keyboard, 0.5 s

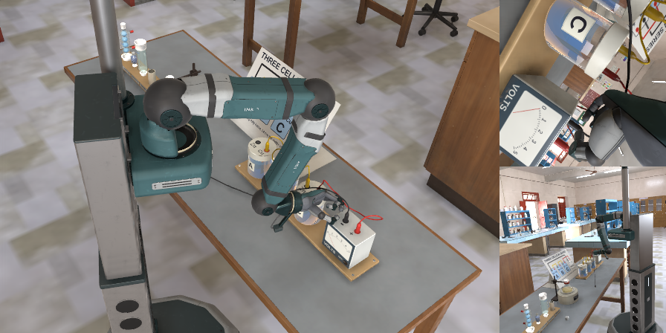R 325 1142 1018, 88 20 -43, 44 0 90, 11, tips 17 29 107, 18 66 107, 7 43 71. Base. Camera 1293, 3 69 73, 100 -5 0

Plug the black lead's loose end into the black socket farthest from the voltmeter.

> a99 f3 s11 i1 e1 j24 index -1 -1 0 middle 0 0 3
